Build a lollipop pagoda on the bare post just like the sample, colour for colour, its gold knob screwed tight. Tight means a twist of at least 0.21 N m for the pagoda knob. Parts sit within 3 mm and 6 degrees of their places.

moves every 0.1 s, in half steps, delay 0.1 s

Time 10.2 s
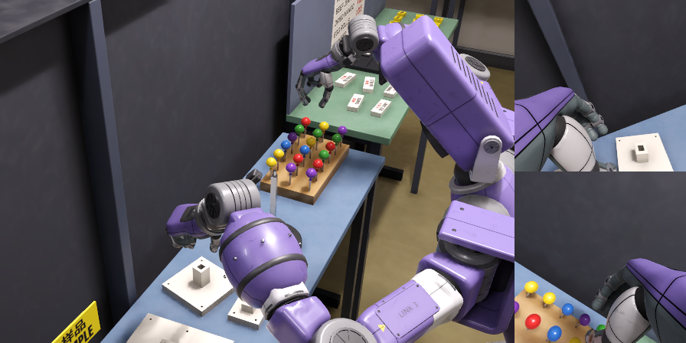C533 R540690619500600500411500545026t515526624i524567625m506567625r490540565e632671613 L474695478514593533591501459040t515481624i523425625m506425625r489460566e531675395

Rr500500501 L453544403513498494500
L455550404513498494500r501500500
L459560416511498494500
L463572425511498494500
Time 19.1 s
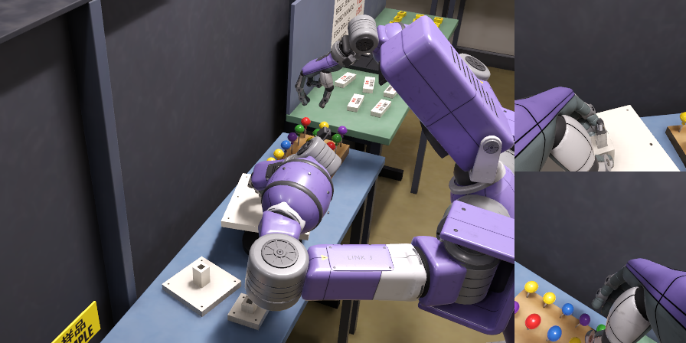C533 R540690619500600500411500545028t515525624i524568625m506568625r490540566e632670613 L513709542512587549597500477020t515469623i523434624m506434625r489457556e509675440

L502568498500494500500
L502554498e501526504
L500532498498496500500
hold
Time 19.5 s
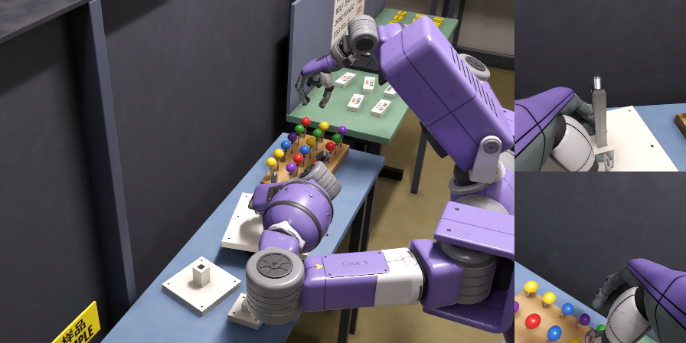C533 R540690619500600500411500545028t515525624i524568625m506568625r490540566e632671613 L513720542510587549598500479020t515469623i523434624m506434625r489457556e509681441

L500502498
L500502498500500498500
hold
hold
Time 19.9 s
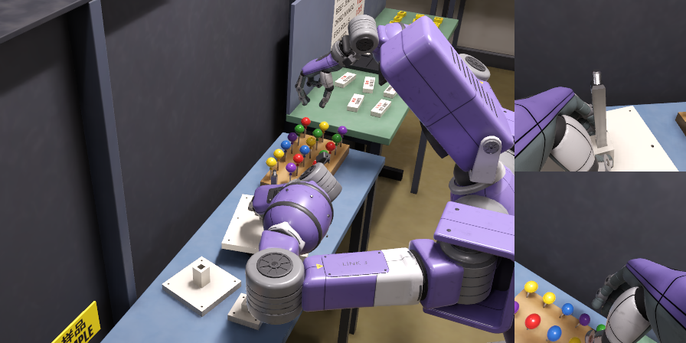C533 R540690619500600500411500545028t515525624i524568625m506568625r490540566e632671613 L513720542510587549598500479020t515469623i523434624m506434625r489457556e509681441

L500502498500506500500
L500502498500512500500
L498500498500514500500
L498496498500514500500
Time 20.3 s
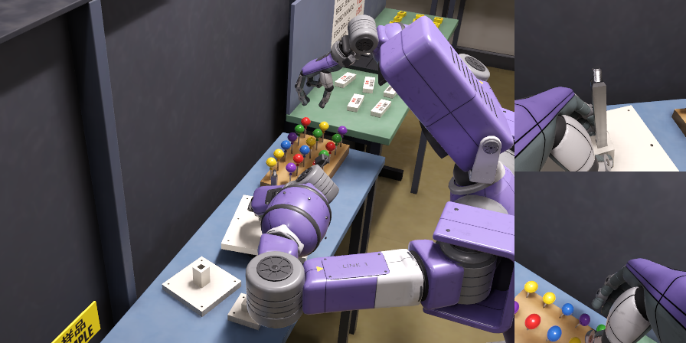C533 R540690619500600500411500545028t515525624i524568625m506568625r490540566e632671613 L513721542514587548596500473020t515469623i523434624m506434625r489457556e509682439

hold
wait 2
L500496500
L500498500
L500500500
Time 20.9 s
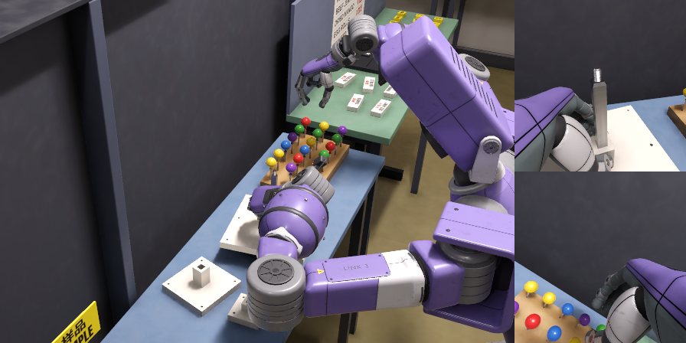C533 R540690619500600500411500545028t515525624i524568625m506568625r490540566e632671613 L513721542515587547595500470020t515469623i523434624m506434625r489457556e509682438

L500504500t502479493i499510497m500512496
Lt500493498i500504499m500504499
Lt500501500i500499500m500499500
Lt500501500
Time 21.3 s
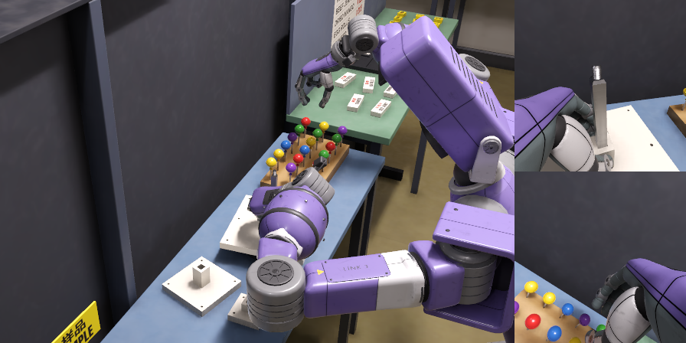C533 R540690619500600500411500545028t515525624i524568625m506568625r490540566e632671613 L513721542515587548595500470021t515470624i523434624m506434625r489457556e509682438

Lt500501500i500498500m500498500
Lt500502500i500498500m500498500
Lt500507500i500494500m500494500r500501502
Lt500507501i500494501m500495500r500501505
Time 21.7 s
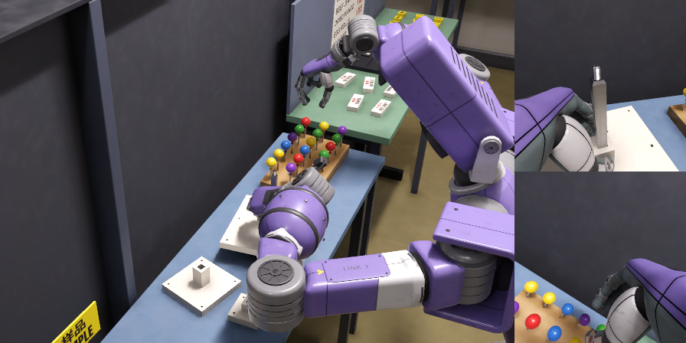C533 R540690619500600500411500545028t515525624i524568625m506568625r490540566e632671613 L513721542515587548595500470029t514474624i523430625m506430625r489457556e509682438

Li501496501r501503506
Li501500501r501502506
L500498498t501503500i501499500m500498500r501501505
L494484489500502500500
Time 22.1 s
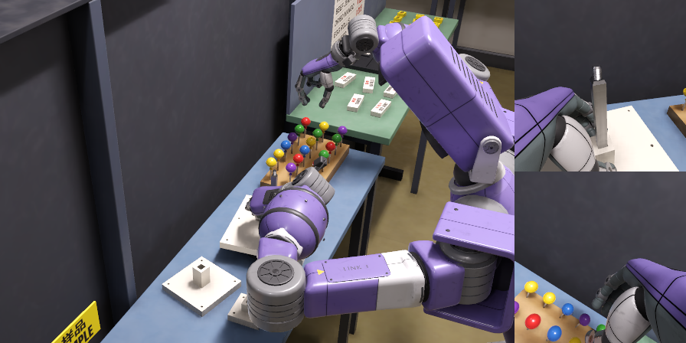C533 R540690619500600500411500545028t515525624i524568625m506568625r490540566e632671613 L513721542515587548595500470038t515480625i524427626m506426625r490460564e509682438

L486468476500506500500r500500502
L467466451500512500500t500501500e515476433
L447478430500518500500e526480404
L428496425500522500500
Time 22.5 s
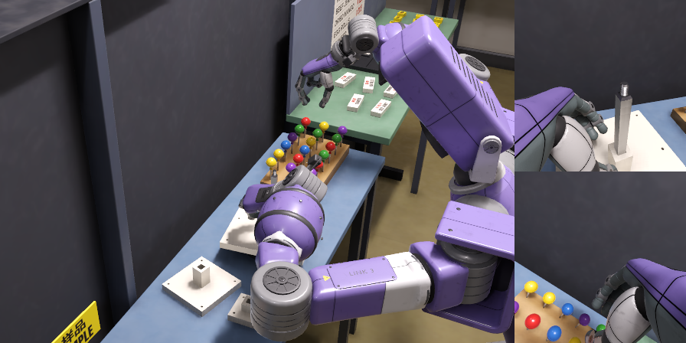C533 R540690619500600500411500545028t515525624i524568625m506568625r490540566e632670613 L507715533519587546593500462042t515482624i524425625m506425625r490460566e512678425

L417508429500526500500
L414514436500528500500
L410512434500528500500
L412506434500526500500
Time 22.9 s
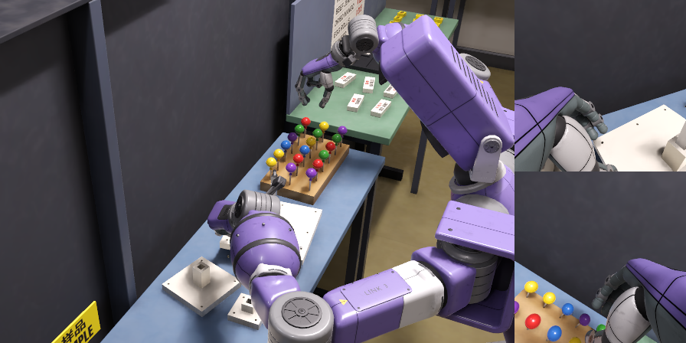C533 R540690619500600500411500545028t515525624i524568625m506568625r490540566e632670613 L489718518528587542584499445042t515482624i524425625m506425625r490460566e518679412

L418500433500522502500
L431502441500518502500
L448508454500514502500
L472506476
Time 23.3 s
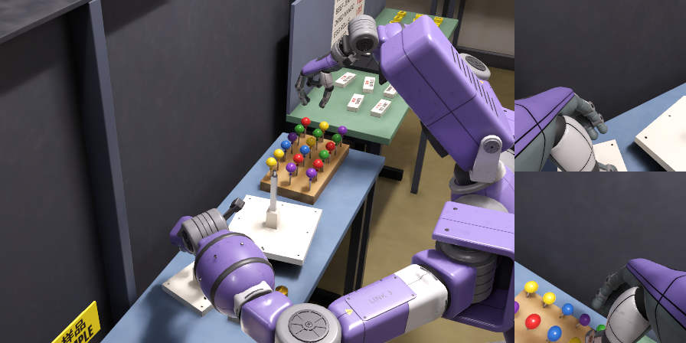C533 R540690619500600500411500545028t515525624i524568625m506568625r490540566e632670613 L475718506532587538576500435042t515482624i524425625m506425625r490460566e520681410

hold
L500500500498500500500
Le500494500
hold
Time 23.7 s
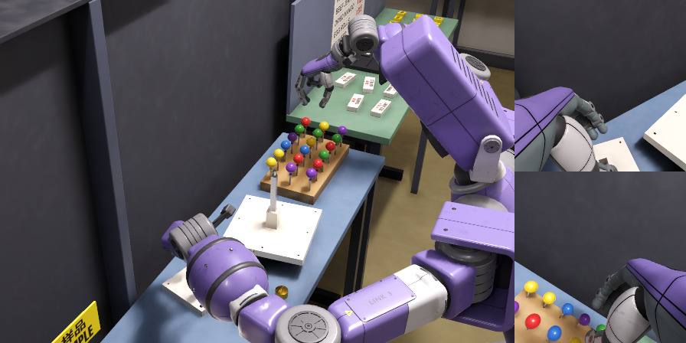C533 R540690619500600500411500545028t515525624i524568625m506568625r490540566e632670613 L474719505533587537575500434042t515482624i524425625m506425625r490460566e519681410

hold
L510490509500498500500t500501500i500499500m500499500
L521480519500496500500
L545480539500490500500
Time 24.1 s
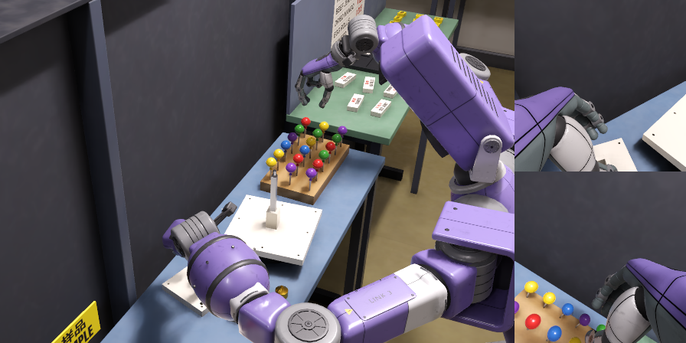C533 R540690619500600500411500545028t515525624i524568625m506568625r490540566e632670613 L476717507532587538576500435043t515482624i524424625m506424625r490460566e519680410

L567490558500484500500
L580498567500478500500e491484516
L585500571500474500500e485484529
L587498570502474500500e480490538
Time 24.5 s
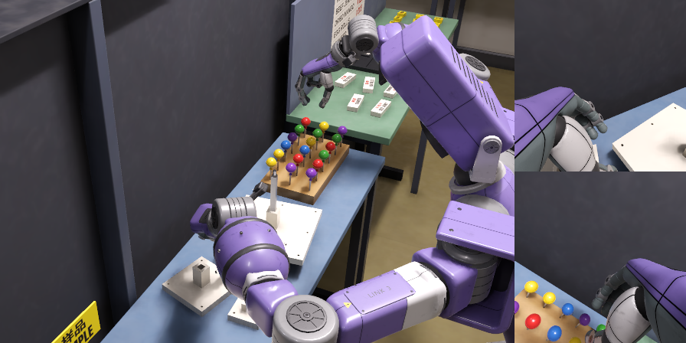C533 R540690619500600500411500545028t515525624i524568625m506568625r490540566e632670613 L490716519526587541584500446043t515483624i524424625m506424625r490460566e518677413

L589496570502472498500
L583498569500474498500
L575498572500476500500
L560510567500482500500
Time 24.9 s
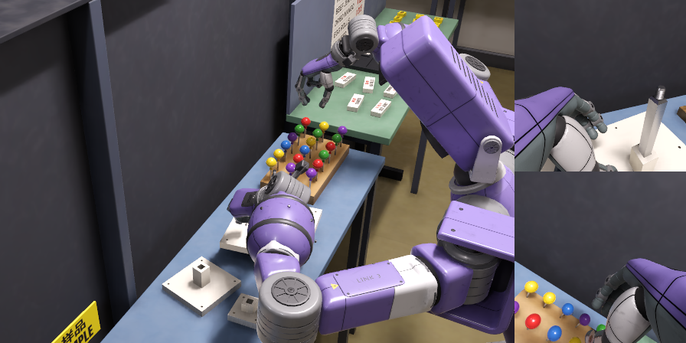C533 R540690619500600500411500545028t515525624i524568625m506568625r490540566e632670613 L508715534518587546593500463044t515483624i524424625m506424625r490460566e512677428

L537522552502486500500e484508572
L517528530
L506524511t500497500i500503500m500503500
L500518500t500493499i499503500m500503499
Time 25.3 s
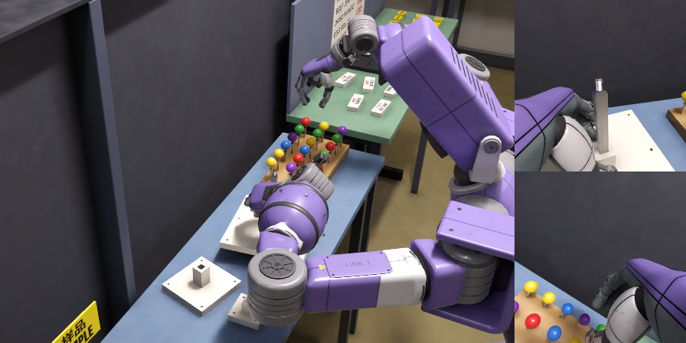C533 R540690619500600500411500545028t515525624i524568625m506568625r490540566e632671613 L513720542515587548595500469043t515482624i524425625m506424625r490460566e509679438

L500512500t500497500i500502500m500502500
L500508500t500492499i500504499m500504499
Lt500502500i501500500m500500501
Li500499500
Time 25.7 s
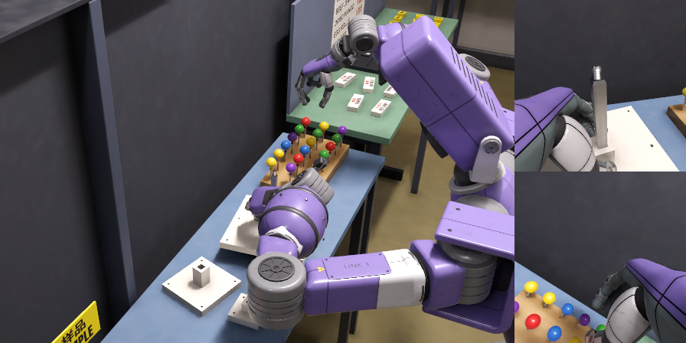C533 R540690619500600500411500545028t515525624i524568625m506568625r490540566e632671613 L513721542515586548595500469032t515476624i524429625m506428625r490460566e509680438

Lm500498500
Lt500498500i500502500m500503499
Lt500496500i500504500m500506499
L498500500498500498500i500504500m500505500
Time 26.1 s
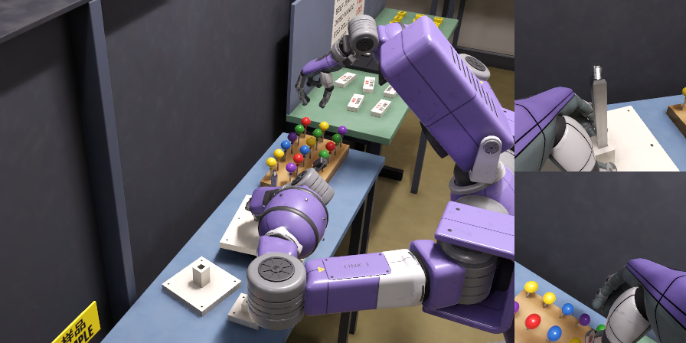C533 R540690619500600500411500545028t515525624i524568625m506568625r490540566e632671613 L513721542516586548595500469033t515477624i524429625m506430625r490460566e509680437

L498498500t500496500i500504500m500504500
L500496500500500500500i500504500m500504500
L502496500t500497500i500504500m500504500
L500496500t500497500i500504500m500504500
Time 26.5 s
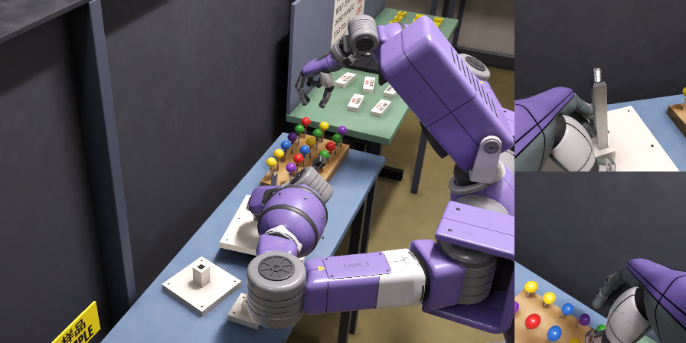C533 R540690619500600500411500545028t515525624i524568625m506568625r490540566e632671613 L513721542516587547595500469025t515474624i524433625m506434625r490460566e509680438

L500496500t500497500i500502500m500499500
Lt500496499i499502499m500503499
Lt501483495i498508497m500509496r500499498
Lt503472490i498514496m499515494r500500497
Lt504469488i498516495m499516493
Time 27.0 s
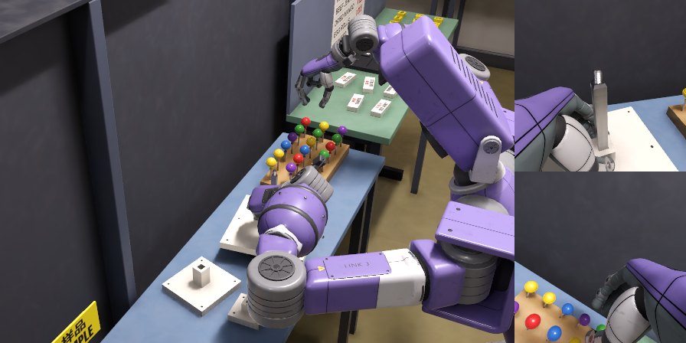C533 R540690619500600500411500545028t515525624i524568625m506568625r490540566e632671613 L513721542516587547595500469021t515471624i523435625m507435625r490459565e509680438

L500496500500498500500i498516495m499516493r500500497
L500494500t504469487i498516494m499517493r500500497
hold
Lm499516493r500500497
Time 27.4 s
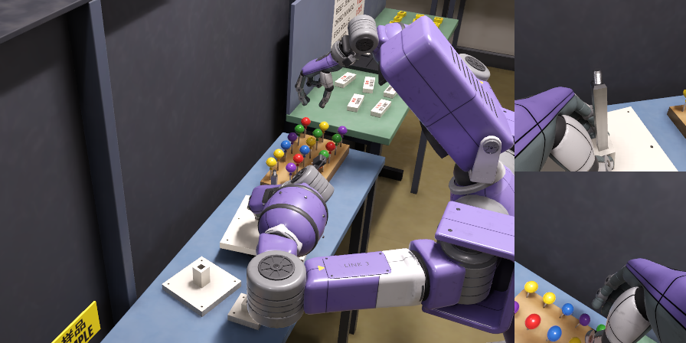C533 R540690619500600500411500545028t515525624i524568625m506568625r490540566e632671613 L513720542516587547595500469020t515471624i523436625m506436625r490460561e509680438

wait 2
Lr500499498
hold
L500500498
L500502498t503476491i498512496m500513495r500499499
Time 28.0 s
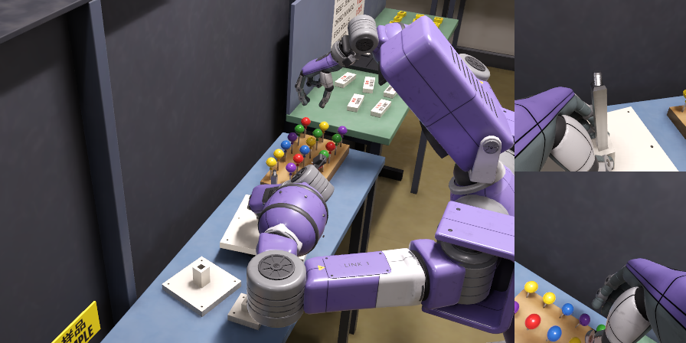C533 R540690619500600500411500545028t515525624i524568625m506568625r490540566e632671613 L513720542515587547595500469020t515471624i523436625m506436625r490459557e509680438

Lt501492498i499504499m500504499r500500501
Lt500501500i500499500m500499500
Lt500501500r500501501
Lt500501500i500498500m500498500
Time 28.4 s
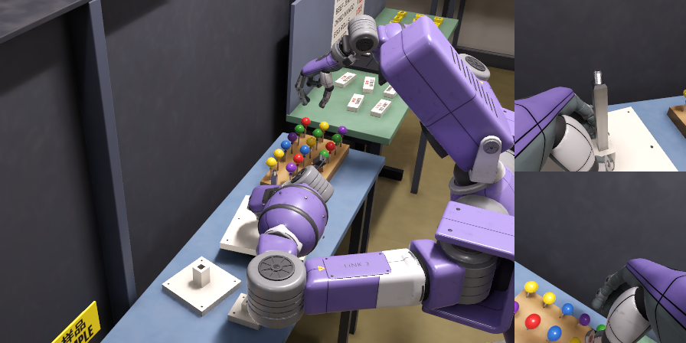C533 R540690619500600500411500545028t515525624i524568625m506568625r490540566e632671613 L512720542515587547595500469023t515473624i523434625m506434626r490459558e509680438

Lt500501500i500498500m500498500
Lt500505500i500494500m500494500r500500501
Lt500507500i500493500m500494500r500501504
Li500495500r500501506
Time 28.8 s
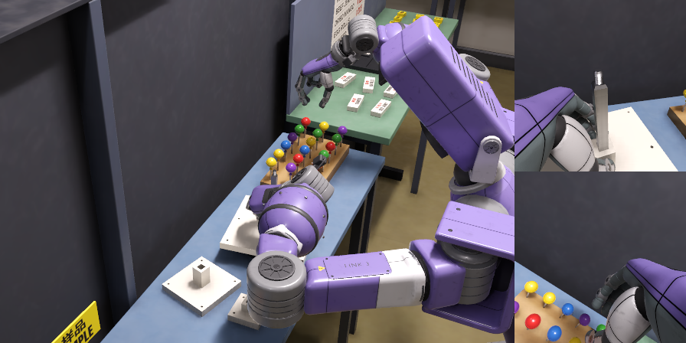C533 R540690619500600500411500545028t515525624i524568625m506568625r490540566e632671613 L512720542515587547595500469033t514477624i523429625m506429626r490459559e509680438

Lt500503500r500501506
L500498498t501502500i500499500m500498499r500500504
L496482490500502500500i500498500m500497499
L488466478500506500500m500498500r500500501
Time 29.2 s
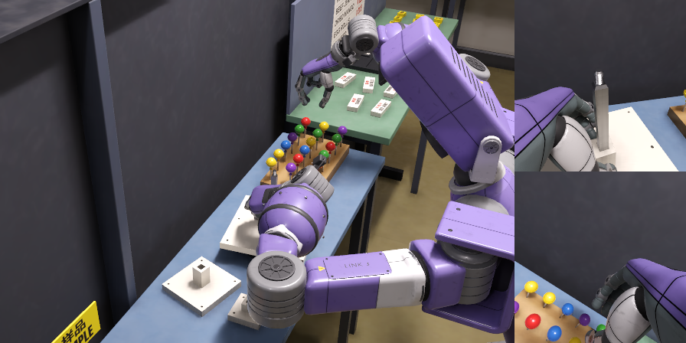C533 R540690619500600500411500545028t515525624i524568625m506568625r490540566e632671613 L512719541516587547595500469040t515481624i523426625m506426625r490460565e510679437

L468466453500512500500t500501500r500500501e515476433
L445478430500518500500
L428496423500522500500
L419508429500526500500
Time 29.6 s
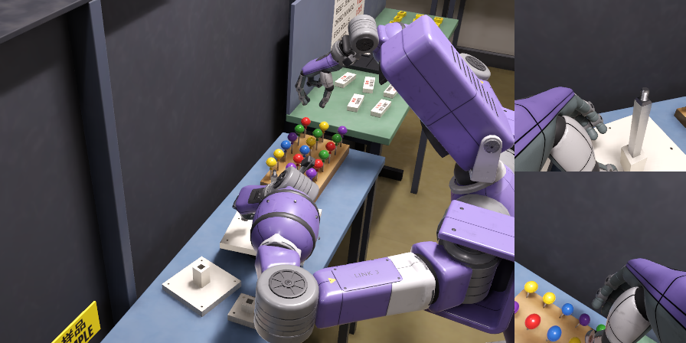C533 R540690619500600500411500545028t515525624i524568625m506568625r490540566e632670613 L503714529521587545591500458042t515482624i523425625m506425625r490460566e514677420

L414510436500526500500
L412508436500526500500
L414506434500526500500
L418506433500524500500
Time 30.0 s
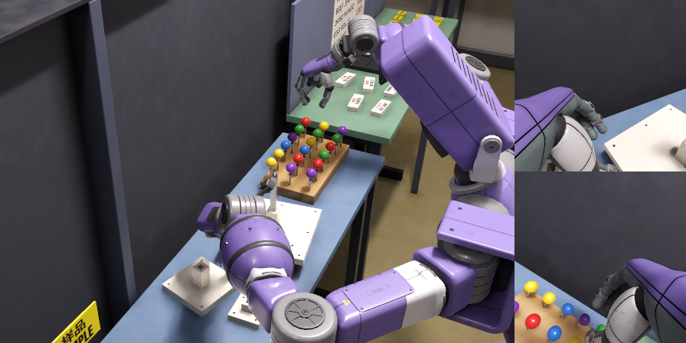C533 R540690619500600500411500545028t515525624i524568625m506568625r490540566e632670613 L485716515529587540582499442042t515482624i523425625m506425625r490460566e519678411

L429510441500520502500e505506491
L448516456500514502500
L474510476
L490506491
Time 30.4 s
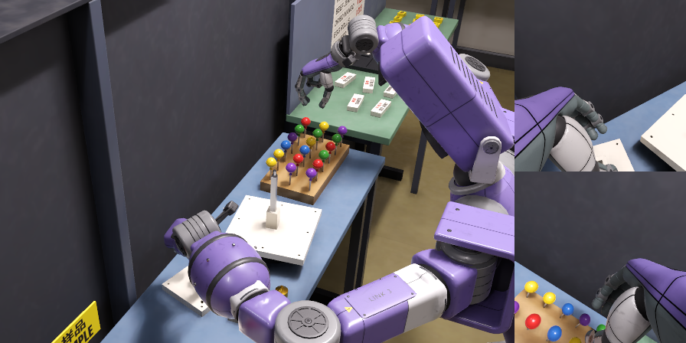C533 R540690619500600500411500545028t515525624i524568625m506568625r490540566e632671613 L474719505533587538575500434042t515482624i523425625m506425625r490460566e519680410

hold
hold
L502526500
L502550500t500497500i500502500m500503500
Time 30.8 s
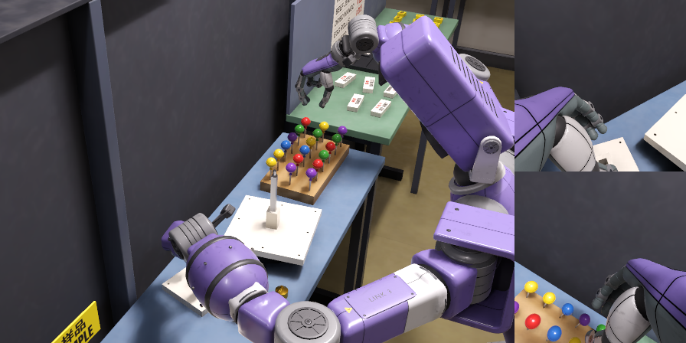C533 R540690619500600500411500545028t515525624i524568625m506568625r490540566e632671613 L474720505533587537575500434042t515482624i523425625m506425625r490460566e519681410

L500556500i500501500m500502500
L500544502t500489499i500505500m500505499r500499498
L500530500t500499500i500501500m500501500r500499500
L500522500t500492499i500505500m500505499r500500499
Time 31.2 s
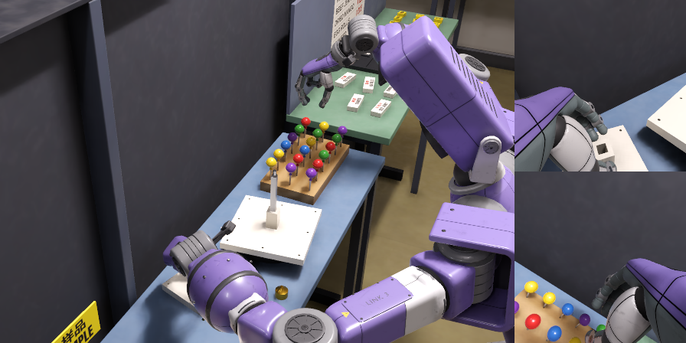C533 R540690619500600500411500545028t515525624i524568625m506568625r490540566e632671613 L474730505533587537575500434031t515475624i523428625m506429625r490459565e519684410

Lt500504500i501500500m500499500r500500501
L500504500
Lt500505501i500498500r500500501
Lt500497500i500505500m500504500
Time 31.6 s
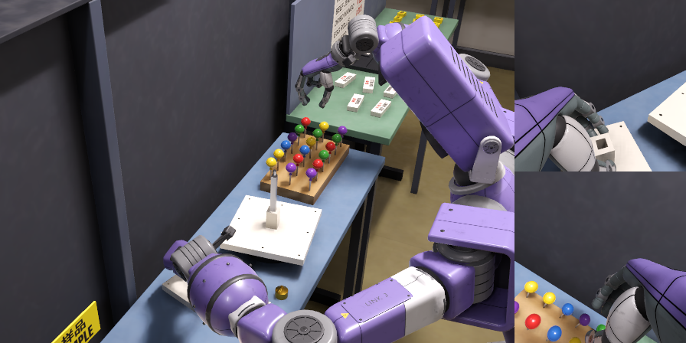C533 R540690619500600500411500545028t515525624i524568625m506568625r490540566e632671613 L474731505533587537575500434034t515478624i524428625m506428625r490459566e519685410

Lt500496500i500505500
Lt500495500i500505500
Lt500497500i500505500m500504500
Lt500497500i500505500m500504500
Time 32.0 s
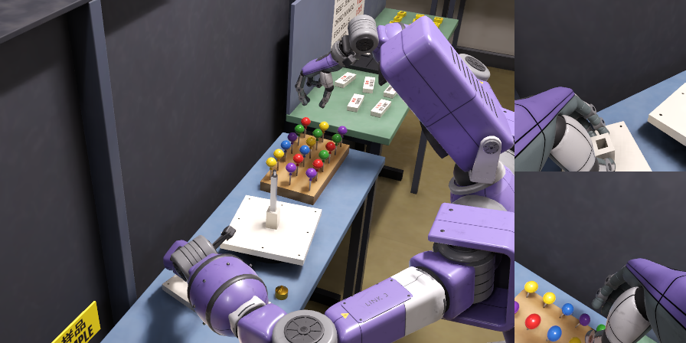C533 R540690619500600500411500545028t515525624i524568625m506568625r490540566e632671613 L474731505533587537575500434025t515473624i524434626m506433625r490460566e519685410

Lt500497500i499500500m500504500
Li499502499m500501499
Lt501488497i499506498m500504498r500500498
Lt502480494i499511497m500508497r500500497
Lt502478493i499512497m500510497
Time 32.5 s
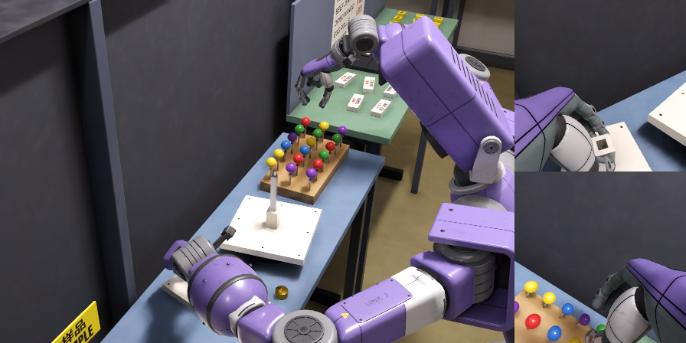C533 R540690619500600500411500545028t515525624i524568625m506568625r490540566e632671613 L474731505533587537575500434021t515472624i524436625m506435625r490459564e519685410

L500494500t502478493i498512497r500500497
L500480500i498512496m499510496r500500497
L500458500
L502436500500496500500r500500497e501472496
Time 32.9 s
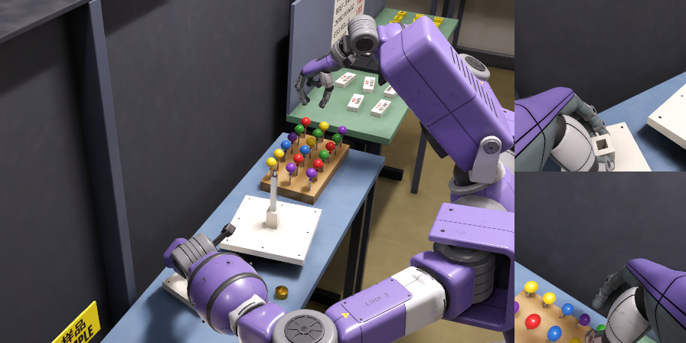C533 R540690619500600500411500545028t515525624i524568625m506568625r490540566e632671613 L474727505533587537575500434020t515472624i523436625m506436625r490459561e519684410

L503414504500492500500e500462498
L505398505500490500500r500499497e501458496
L512394508500488498500
L516390513500486500500
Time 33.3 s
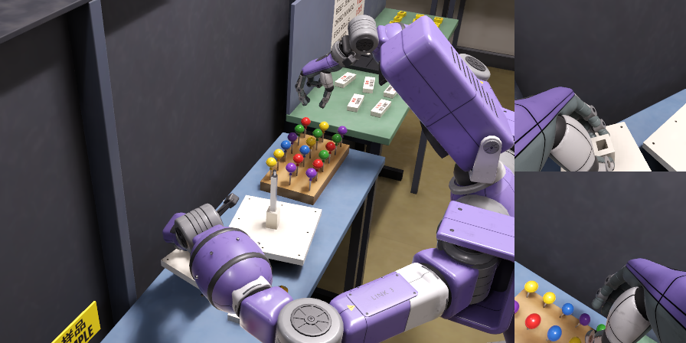C533 R540691619500600500411500545028t515525624i524568625m506568625r490540566e631671613 L475708506530587540580500440020t515472624i523437625m506436625r490459558e520676409

L524396520500484500500r500499499
L531402527500484500500
L543410539500484500500e495456519
L555426551500484500500r499499499e493452528
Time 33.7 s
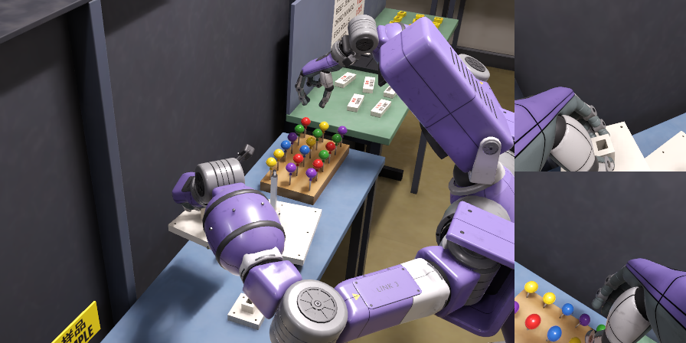C533 R540690619500600500411500545028t515525624i524568625m506568625r490540566e632671613 L481687512525587543586500449020t515472624i523437625m506436625r490458557e519667412

L567440560500484500500
L572452563500484500500
L574460566500484500500
L575466570500486498500e490452561
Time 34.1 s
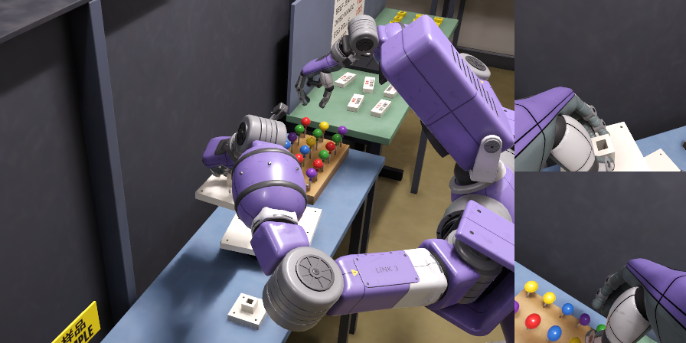C533 R540690619500600500411500545028t515525624i524568625m506568625r490540566e632670613 L495677525520587546592500460020t515472624i523437625m506436625r489457556e517659421

L575478572500486498500
L573494571500488500500
L561508559500490500500
L542516542
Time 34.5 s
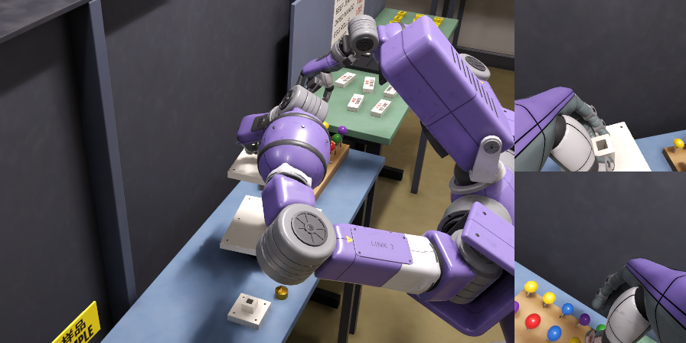C533 R540690619500600500411500545028t515525624i524568625m506568625r490540566e632670613 L510675539516587547595500468020t515472624i523437625m506436625r489457556e515651435

L522516521502496500500
L510510509
L502502502500500500500
hold
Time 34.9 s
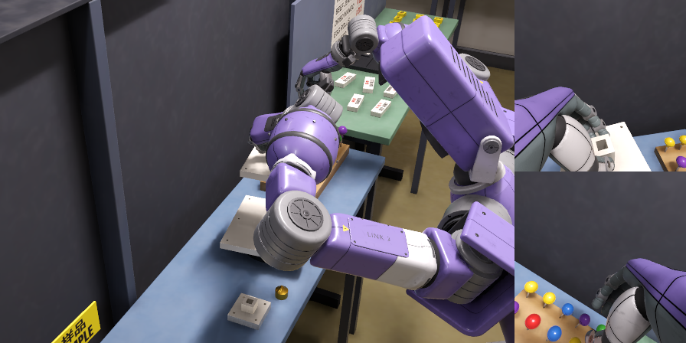C533 R540690619500600500411500545028t515525624i524568625m506568625r490540566e632670613 L513677542515587548595500470020t515472624i523437625m506436625r489457556e514651438

hold
L498502498500498498500
L498506498
L498510498
